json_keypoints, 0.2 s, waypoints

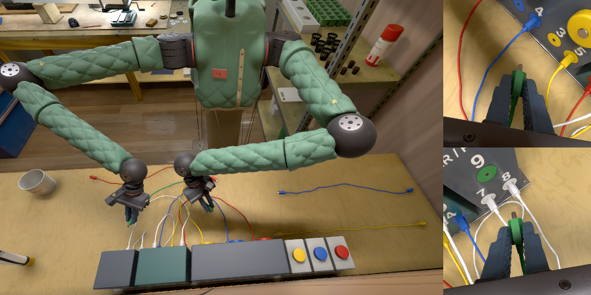R 701 -407 1128, 53 -21 -82, -37 -93 0, 15. L 667 -114 1125, 46 34 -82, 58 -81 -1, 15. Base. Camera 928 -90 1909, -57 4 -82, 5 100 2
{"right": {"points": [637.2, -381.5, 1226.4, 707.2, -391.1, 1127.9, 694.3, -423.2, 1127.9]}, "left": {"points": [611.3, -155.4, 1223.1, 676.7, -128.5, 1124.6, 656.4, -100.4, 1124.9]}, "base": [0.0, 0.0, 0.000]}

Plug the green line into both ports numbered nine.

{"right": {"points": [648.9, -394.4, 1225.9, 718.4, -403.0, 1128.0, 713.1, -422.2, 1127.9]}, "left": {"points": [632.4, -199.9, 1222.0, 699.1, -178.2, 1124.0, 690.4, -160.2, 1124.2]}, "base": [0.1, 0.0, 0.000]}
